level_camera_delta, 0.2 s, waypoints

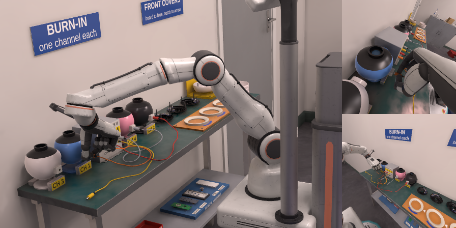R -323 678 1649, -24 96 13, 50 0 87, 0, tips 23 53 154, 27 78 156, 9 64 89, -14 61 79, -32 60 72. Base. Camera 1537, -2 31 95, 100 7 0

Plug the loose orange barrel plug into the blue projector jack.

R495498501499504497501t504524487i504476484m500500501r500500501l501499500 B500500500
